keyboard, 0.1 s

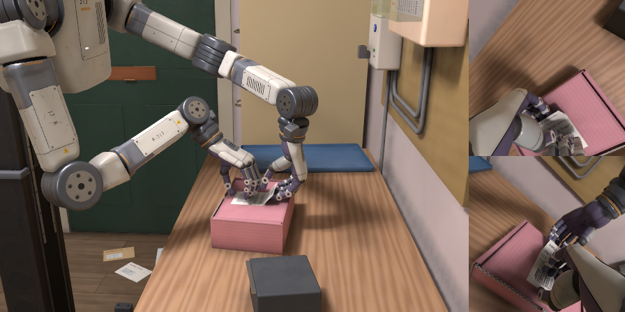R 5 474 1075, 4 100 -5, 98 -5 -20, 27, tips 15 26 124, 21 69 125, 4 68 125, -12 65 122, -28 68 109. L 75 460 1046, -67 72 16, -72 -69 10, 18, tips 16 -30 124, 21 -64 125, 4 -63 125, -13 -63 122, -28 -66 109. Base. Camera 1331, -1 34 94, 100 2 0

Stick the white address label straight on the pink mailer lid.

R> x3 L> r1 z8
